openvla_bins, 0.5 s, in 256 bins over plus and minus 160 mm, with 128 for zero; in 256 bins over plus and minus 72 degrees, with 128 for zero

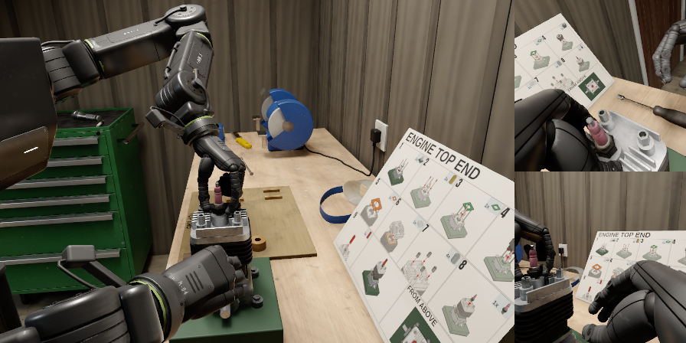R -63 130 477, -2 31 95, 85 -49 18, 11, tips 13 27 105, 18 51 105, 3 51 105, -10 52 102, -23 53 92. L -63 57 606, -10 99 5, -92 -11 37, 16, tips 13 -19 105, 13 -59 105, 6 -36 62, -9 -34 55, -18 -33 49. Base. Camera 462, -4 -94 -35

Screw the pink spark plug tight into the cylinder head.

128 129 127 128 128 128 34 128 128 128 128 128 128 128 128 128 128 128 128 128 128 128 127 128 126 126 87 111 50 128 128 128 128 128 128 128 128 128 128 128 128 128 128 128 128 128 128
